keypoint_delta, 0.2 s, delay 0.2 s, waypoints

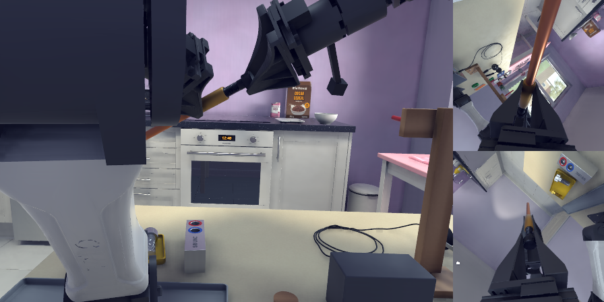R 40 -15 495, -85 46 26, 22 76 -61, 23. L -51 27 517, 68 39 62, -17 -74 65, 21. Camera 288, 1 19 98, 100 -3 0

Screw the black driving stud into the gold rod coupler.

R501502496510516504490484499 L500501500502507493499492506
